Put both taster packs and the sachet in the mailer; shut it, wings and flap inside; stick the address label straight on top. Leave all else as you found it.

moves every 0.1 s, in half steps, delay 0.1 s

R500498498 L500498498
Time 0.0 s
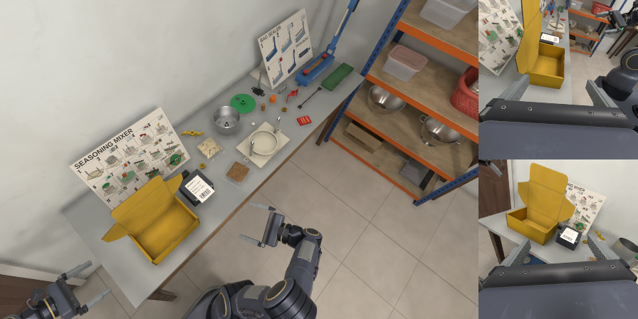C560 R515734316411523538529465589110e535667247 L398735269565541564574486434110e405674179

R500496498 L500496498
R500488498e500488502 L500486498e500488500
R500474498e499474504 L500474498e500474500
R502462499e500462502 L500462498e500462500
R500454498e501460494 L500456498e500458498
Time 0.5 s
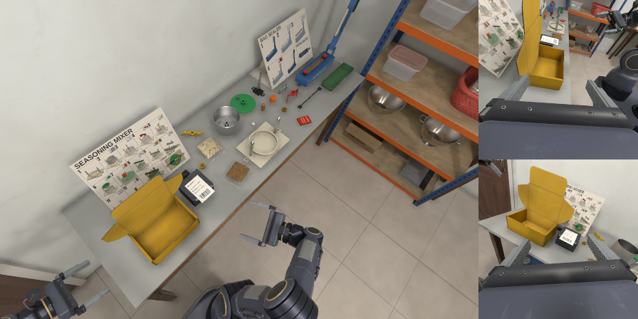C560 R515729316410524538529465589110e535662247 L398730269565541564574486434110e405669179

R500446498e501458488 L502446499e502456499
R500450498e500460492 L502450499e502456499
R502454499e500458498 L500454498e502458500
R502456500e500458500 L500458498e500458500
R500460500e501458504 L502460500e498460500
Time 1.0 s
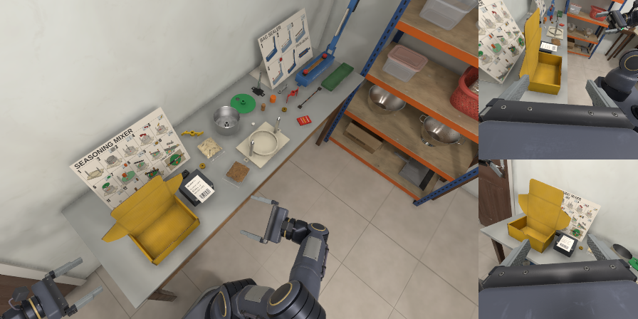C560 R515716316411524538529466589110e535651245 L398717269565541564574486434110e406657178

R500458498e501456502 L502458499e498458500
R500458498e500456502 L500458498e500456502
R500454498e500456498 L500454498e502456500
R500456498e500458500 L500456498e500458500
R500456498e500458500 L500454498e500458500
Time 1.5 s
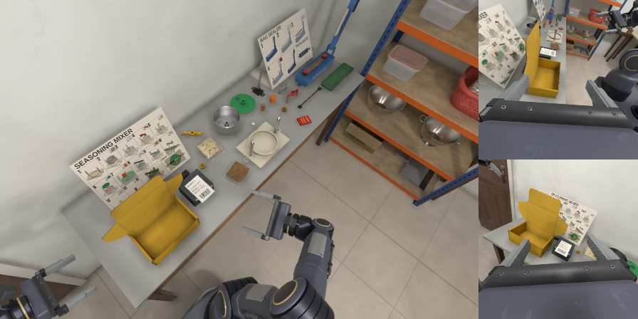C560 R515704316411524538529465589110e535639245 L398705269565541564574486434110e406646178

R500460498e499458504 L500460498e500460500
R500460498e500460502 L500460498e500460500
R500458498e500460500 L500458498e500460500
R502460499e501458502 L500460498e500460500
R502468499e501458513 L502470499e497462503
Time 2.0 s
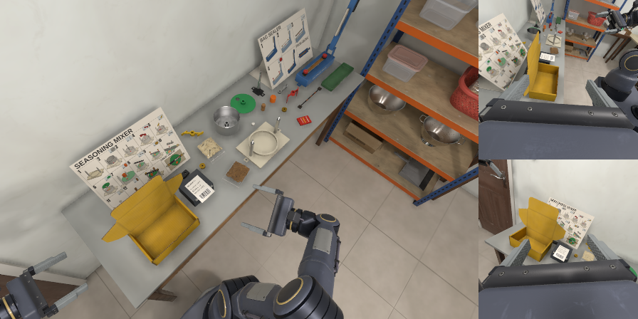C560 R515694316411524538529465589110e535628245 L398694269565541564574486434110e406635178

R500480498e501468515 L502480499e495470503
hold
hold
hold
hold
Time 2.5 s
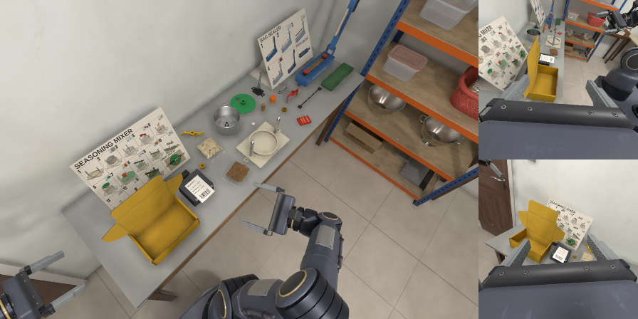C560 R515691316411524538529465589110e536624247 L398692269565541564574486434110e405631179

hold
hold
R499502498499498498500
R495510495495494495500
R490520489488488491500
R485530484483484486500
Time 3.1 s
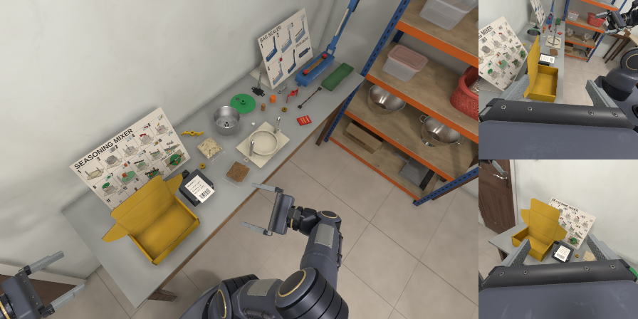C560 R514694315410529532523469592110e535624249 L398692269565541564574486434110e405631179

R484540480481480479500e488496524
R486550474476474473500e486496534
R491558471469470468500e486496540
R498564467468466463500e488498542
R509566463467464457500e487500546
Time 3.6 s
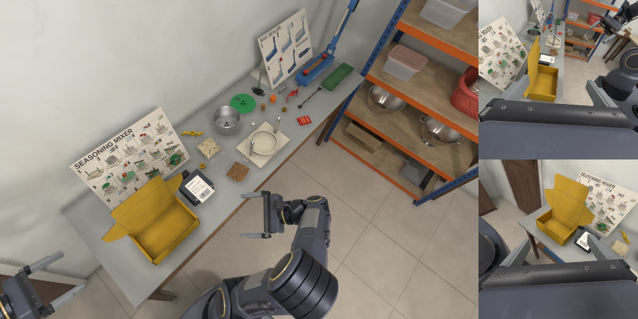C560 R511708309417556500494490599110e532623258 L398692269565541564574486434110e405631179

R521568464466462453500e488502551
R532566469469460449500e489506555
R543564478472458446500e490510559
R554560491476456445500
R563556505483452442500 L500498498
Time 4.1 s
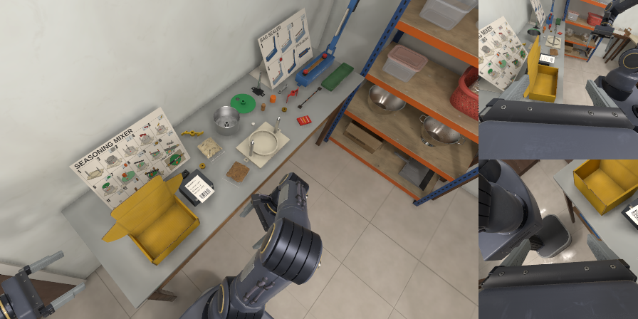C560 R520726302460580456462529588110e529625274 L398692269565541564574486434110e405631179

R562550525491452444500e499520564
R559546545498452448500e503524565
R552544564507452454500e507528564
R537542583516452459500e510532560
R521540598523454466500e513534557
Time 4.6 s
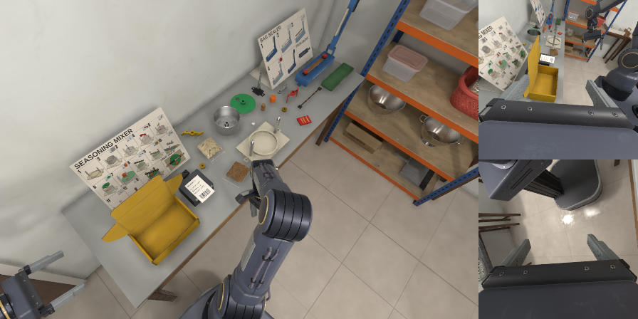C560 R534739317520586453445550567110e530632291 L398692270565541564574486434110e405631179

R504540608529456474500e515538555
R486538616533458481500e518540552
R469530616535464490500e520540546
R455524615538468497500e521540542
R445518614541470502500e523542539
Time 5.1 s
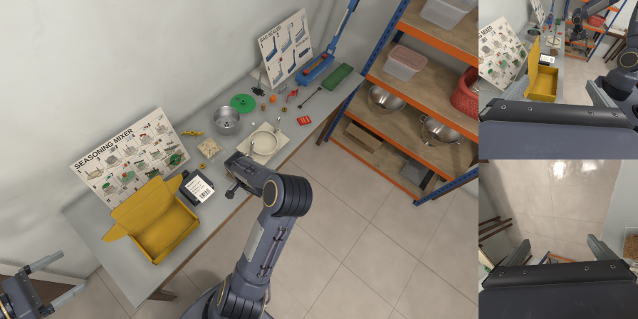C560 R529748348544589491430540559110e535643305 L398692270565541564574486434110e405631179

R442510603540476506500e523540532
R440502594539480510500e522538526
R441494582534484512500e521534522
R445488573532486514500e520530517
R452486560528490513500e517526514
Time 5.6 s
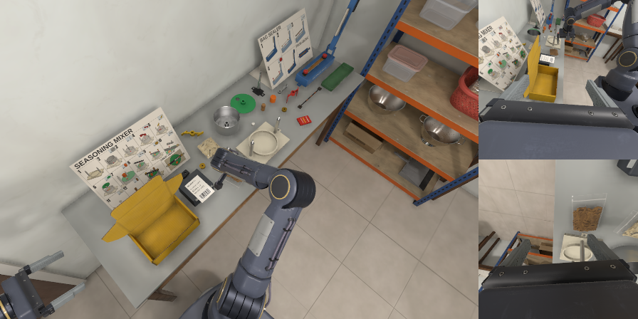C560 R513749373534590528417515555110e541653312 L398692270565541564574486434110e405631179

R462486546524492512500e514522512
R471486536518494509500e512518509
R479488526513496507500e509514506
R488492514507498504500e503510505
R495494503
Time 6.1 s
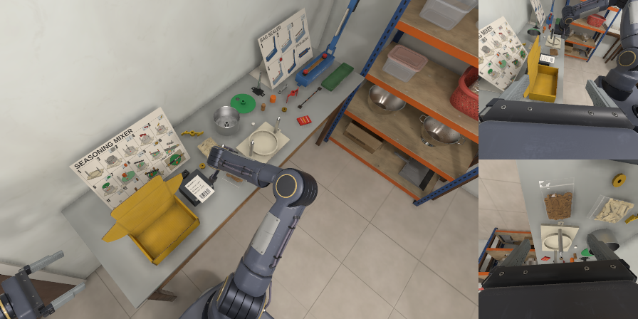C560 R506746382526587542415501552110e543657314 L398692270565541564574486434110e405631179

R499496498502500500500
hold
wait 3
R501498496
R501496494
hold
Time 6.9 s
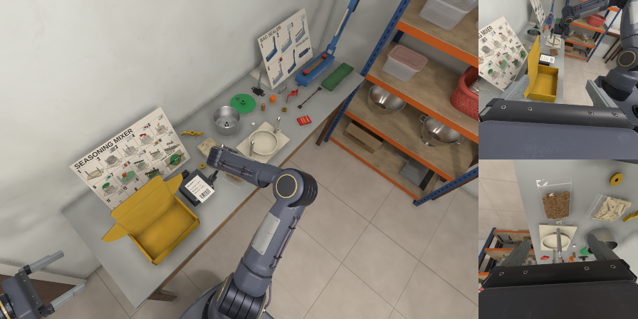C560 R505746382526587542415500552110e544657314 L398692270565541564574486434110e405631179

hold
hold
R499538494
R496578491
R498592493e501558537
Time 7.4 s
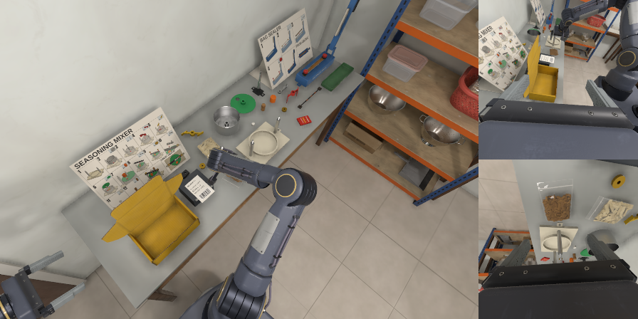C560 R505754381526587542415500552110e543661317 L398692269565541564574486434110e405631179

R502582500e502558533
R506574508e501556529
R508564510
R505542505
R502514500
